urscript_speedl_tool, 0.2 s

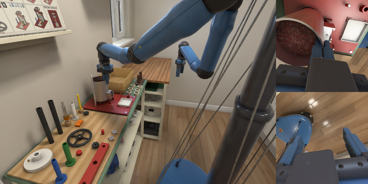R 355 416 1132, 0 100 0, 53 0 85, 94. L -213 390 886, -1 100 0, 97 1 -23, 8. Base. Camera 557, 0 47 88, 100 -1 0

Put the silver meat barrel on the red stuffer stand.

speedl(in_tool([0.000, 0.000, 0.000, 0.00, 0.00, 0.00]), a=5) # right
rq_move(0) # right
speedl(in_tool([0.002, 0.000, 0.024, 0.03, -0.01, 0.00]), a=5) # left
rq_move(254) # left
set_base([0.000, 0.000, 0.00])
